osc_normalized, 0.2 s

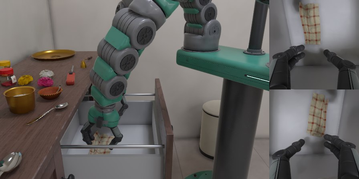R 573 -193 669, 29 9 -95, 88 -42 23, 52, tips 0 -35 145, 12 35 147, -12 35 147. L 690 -41 668, 0 -30 -95, -67 71 -22, 51, tips 0 35 146, 12 -34 146, -12 -33 146. Camera 982 582 1102, -53 -77 -35, -82 57 -1

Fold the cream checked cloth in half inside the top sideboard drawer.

[0.000, 0.001, 0.000, 0.000, 0.000, 0.000, 0.23, 0.000, -0.003, 0.000, 0.000, 0.005, 0.000, 0.000, 0.005, 0.000, -0.003, -0.001, 0.000, 0.000, 0.000, 0.000, 0.21, 0.000, -0.007, 0.000, 0.000, 0.006, -0.001, 0.000, 0.000, 0.000]
